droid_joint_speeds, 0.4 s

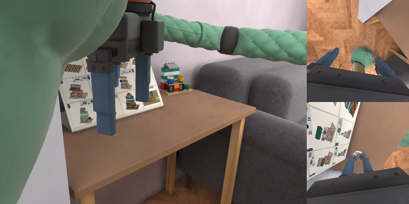R joints 89 13 -80 86 -89 96 -41, 790 152 901, -3 7 -100, -91 -42 0, 25. L joints 81 92 -53 141 112 -106 76, 406 434 995, 0 -1 -100, 41 -91 0, 110. Torso joints 482. Base. Camera 177 645 1113, 62 -71 -34, -75 -66 3

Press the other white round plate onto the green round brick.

[-0.03, 0.50, 0.05, 0.43, 0.03, 0.02, 0.27, 1.00, 0.00, 0.01, 0.00, 0.00, 0.00, 0.01, -0.01, 0.00, 0.000, 0.000, 0.000, 0.000]
